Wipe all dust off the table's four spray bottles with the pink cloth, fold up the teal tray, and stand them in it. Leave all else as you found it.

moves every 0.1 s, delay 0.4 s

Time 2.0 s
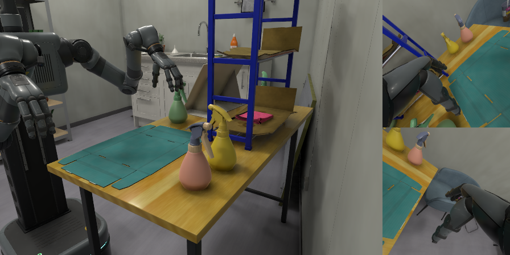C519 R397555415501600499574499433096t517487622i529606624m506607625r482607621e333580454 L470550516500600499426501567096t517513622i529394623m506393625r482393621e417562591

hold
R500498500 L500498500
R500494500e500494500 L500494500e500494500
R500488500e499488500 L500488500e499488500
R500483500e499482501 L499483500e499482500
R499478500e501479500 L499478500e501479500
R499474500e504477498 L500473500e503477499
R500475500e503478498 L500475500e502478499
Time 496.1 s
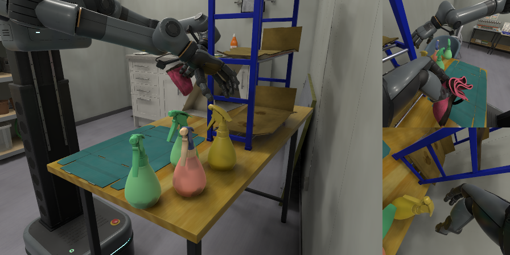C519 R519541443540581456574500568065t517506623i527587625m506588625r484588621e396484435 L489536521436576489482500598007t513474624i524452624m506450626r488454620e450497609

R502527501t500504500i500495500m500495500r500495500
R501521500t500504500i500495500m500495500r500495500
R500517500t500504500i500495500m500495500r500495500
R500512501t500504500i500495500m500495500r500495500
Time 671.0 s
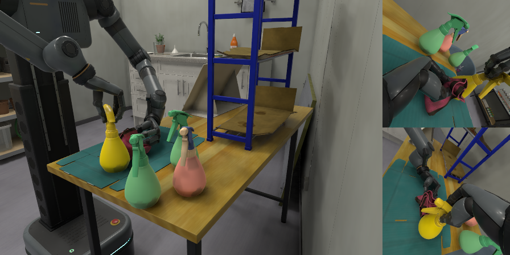C519 R437559445500600501589500546010t514528625i524555626m506555626r487553621e349460401 L449585464436511424424478561004t514473624i524453624m506452625r488455620e434531588

Re485527499
Re484529500 Le500500501
Re484529501 Lt505480494i499511495
Re485532503 Lt504482495i499509496
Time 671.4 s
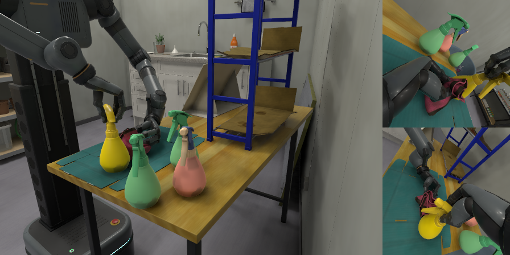C519 R437559445500600501589500546010t514528625i524555626m506555626r487553621e345465400 L449585464436511424424478561004t514473624i524453624m506452625r488455620e434531588

Rt506542481i498475488e486532505
Re487534507
Re487535509 Li499510496
Re488536512
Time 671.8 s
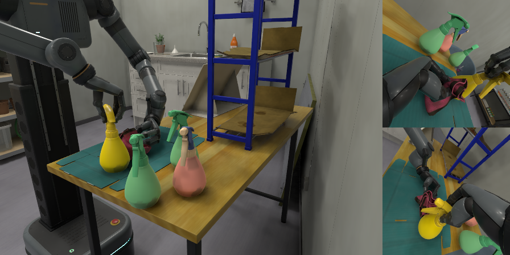C519 R436559445500600501588500547010t514528625i524555626m506555626r487554621e339478400 L448585465436511424424478561004t514473624i523453624m506452625r488455620e434531588

Re489537515
Re491538518
Re493535518
R500500500
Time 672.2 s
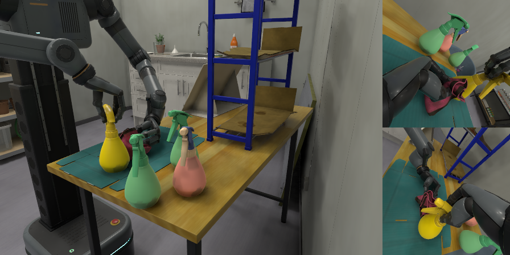C519 R436559445500600501589500547010t514528625i524555626m506555626r487554621e332496404 L449585464436511424424478561004t514473624i524452624m506452625r488455620e434531588

hold
hold
hold
hold
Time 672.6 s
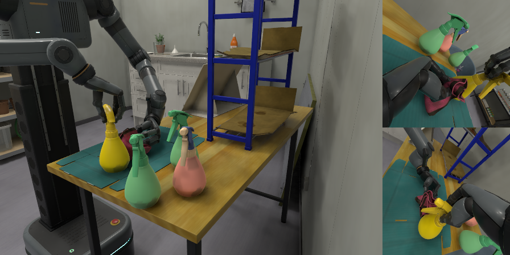C519 R436559445500600501589500547010t514528625i524555626m506555626r487554621e329509411 L449585464436511424424478561004t514473624i523453624m506452625r488455620e434531588

R496499496502501497500 L499500499
R490498490506501494500 L498500498
R483497483510500491500 L496500496
R477499477514500487500 L494500494
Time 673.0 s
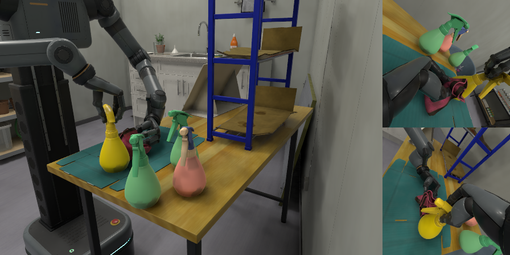C519 R437559445500600501589500547010t514528625i524555626m506555626r487554621e329509411 L449585464436511424424478561004t514473624i523453624m506452625r488455620e434531588

R473502471517500485500e458488506 L492501491
R472506469517501484500 L491501490
R476509473516501486500 L491502489
R482510479513500489500 L491502488
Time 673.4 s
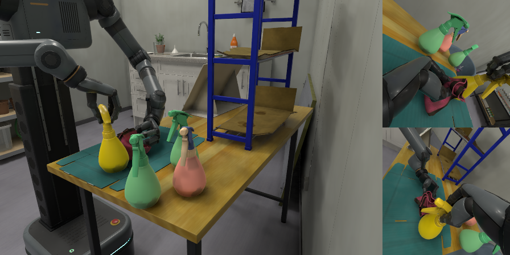C519 R432558440510599512588486546010t514528625i524555626m506555626r487554621e316504410 L448585463436511424424478561004t514473624i523453624m506452625r488455620e434531587

R488510487509500492500 L491502487
R493508492505500495500 L491502487
R497506497 L490502489
L491502489
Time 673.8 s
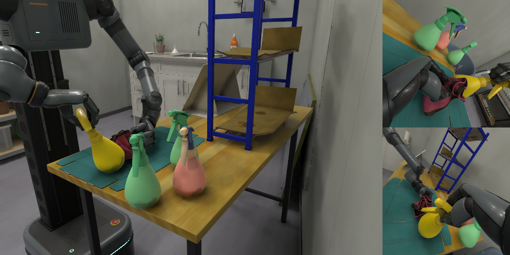C519 R422559429531588535582456538010t514528625i524555626m506556626r487553621e303507417 L444586459436511424424478561004t514473624i523453624m506452625r488455620e434533584

R501504501500500501500 L493502491
L495502493
L497501495
hold
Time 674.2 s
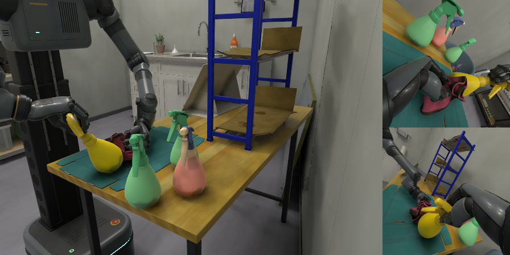C519 R419560426538583540578448535010t515529625i524555626m506556626r487554621e302510420 L439586454436511424424478561004t514473624i523453624m506452625r488455620e433535580

hold
Lt505480494i499510495
L500500499500499500500t504482495i499509496
L498501499500498501500
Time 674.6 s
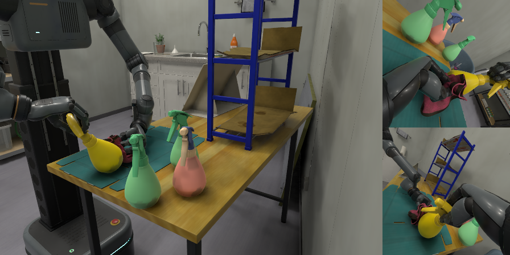C519 R419560426537583540578448534010t515529625i524555626m506556626r487553621e302510420 L437587451436511424424478561004t514473624i523453624m506453625r488455620e432535579

L497501499t504480494i499511495
L506500497500504498500t505476492i499513494m500507496
L515499493501510494500t505473491i499515493m500508496r500501500
L519499487502512493500t506470489i499517492m500509495r500501499
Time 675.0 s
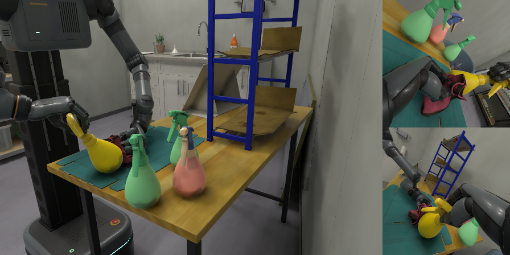C519 R420560426537583540578448534010t515529625i524555626m506556626r487553621e302510420 L437587451437511423423478560004t514473624i524452624m506452625r488455620e432535579

L517499483501512493500t506467487i499518491m500510495
L514499480500513492500t507463485i498519490m500510494r500501499
L511500479498513492500t507463484
L510500477497513493500
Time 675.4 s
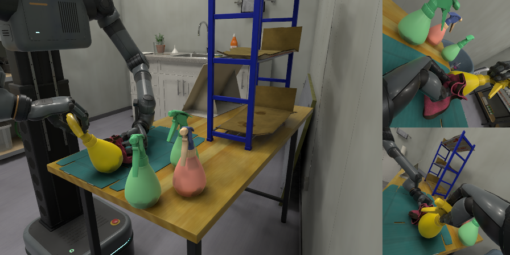C519 R419560426537583540578448535010t515529625i524555626m506556626r487553621e302510420 L440587450431515429427481566003t514473624i523453624m506453625r488456620e438533574

Rt506542481r500496498 L506501479497511495500
L500498493499502499500
L492496510502492503500
L486497517503488506500
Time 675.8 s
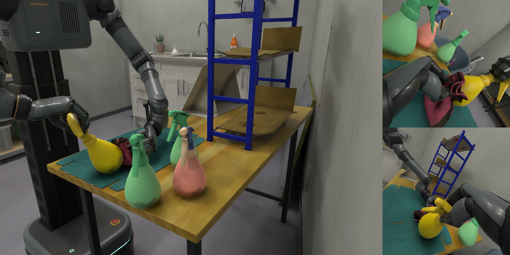C519 R420560426537584540578448534010t515529625i524555626m506555626r487553621e302510419 L446587444423522441438489577002t514473624i523454623m506454624r488457619e442532564

L483500518503487508500
L481502515501487508500
L480503512500487508500
L478504510499487509500
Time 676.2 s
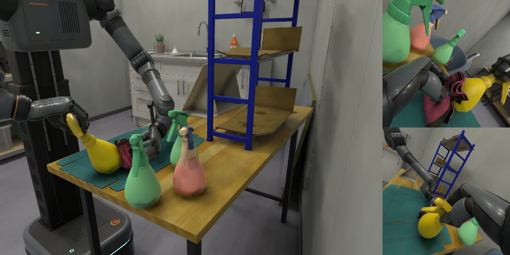C519 R420560425537584540578448534010t515529625i524555626m506555626r487553621e302510419 L447586442421523443440491580002t514472623i523454624m506453624r488457619e442532561

L479505508498489508500
L495503502499498502500
L512501495501508496500
L520500488502512493500
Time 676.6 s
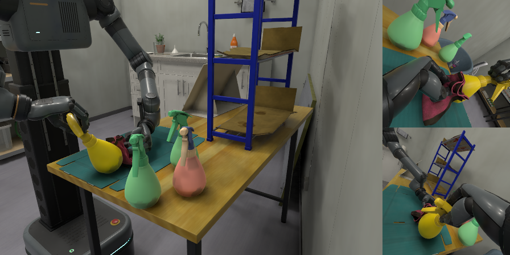C519 R419560426537584540578448535010t515529625i524555626m506555626r487553621e302510419 L440586449432515428426481565002t514472623i523453624m506453624r488457619e435534577

L517500483501512492500
L513499480499512493500
L511499478498513493500
L508500477497513493500
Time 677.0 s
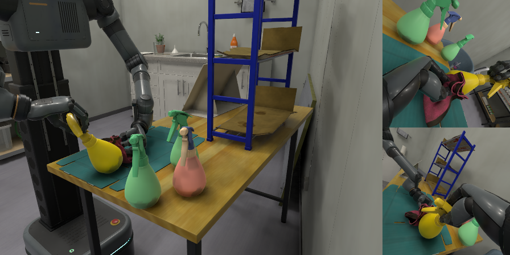C519 R419560426538584540578448535010t515529625i524555626m506555626r487553621e302510420 L440587449431515429427481566002t514472623i523453624m506453624r488457619e436534574

L506500479497511494500
L500499494499502499500
Rr500498499 L493498509502493504500
L486498517503488506500
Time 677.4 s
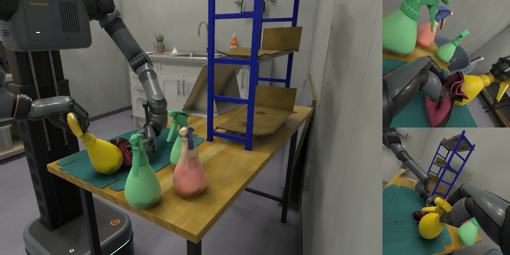C519 R420560426538584540578448534010t516529625i524556626m506555625r487552620e302510419 L446587442422522442439490579002t514472623i523454624m506453624r488457619e440533560

L482500518503487507500
L481502515501487508500
L481503512500488508500
L480503510499489508500
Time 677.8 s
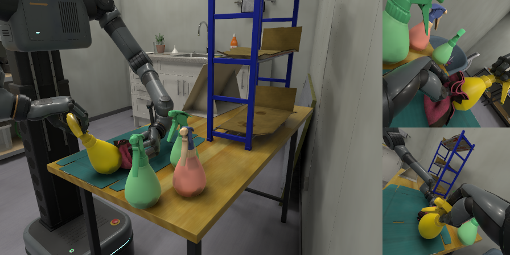C519 R419560425537584540578448534010t515529625i524555626m506555626r487553621e302510419 L446586442422522442439490578002t514472623i523453624m506453624r488457619e440533565

L481503507498490507500
L489502503499493504500
hold
L499501499500500501500
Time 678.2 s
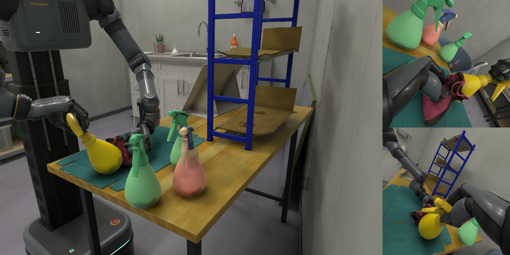C519 R419560426537584540578448535010t515529625i524555626m506556626r487554621e302510419 L441586448431517430428482567002t514472623i523453624m506453624r488457619e436534574

hold
hold
R501504502 L501500502
R500503502500498500500 L504500505
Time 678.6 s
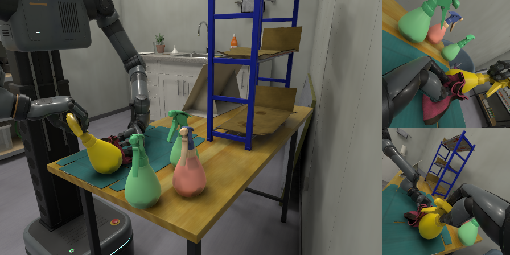C519 R419560426538584540578448535010t515529625i524555626m506556626r487554621e302510419 L436587450437512423423479560002t514472623i523453624m506452624r488457619e430537578

R498503503498492497500 L506500507t507467487i499518491
R495503504494485494500 L507499507t505474491i499514493m500508496r500499501
R491504505490476489500e514507498 L506499507t505482495i499510496m500506497r500498501
R489504506487469486500 L505499507t504483495i499509496m500505497
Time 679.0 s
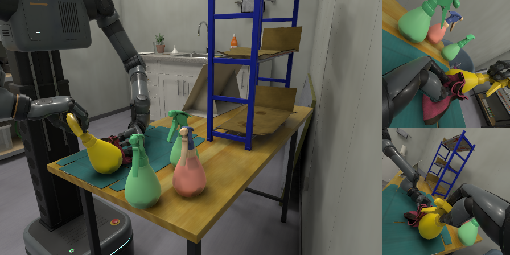C519 R419560426537584540578448535010t515529625i524555626m506556626r487554621e302510419 L436587450436511424423478561002t514472623i523453624m506452624r488457619e430536579

R488504505485465484500 L506499508
R488504505485465484500 L505499508
R488504505485465484500 L496500513
R489503504485464484500 L485501519
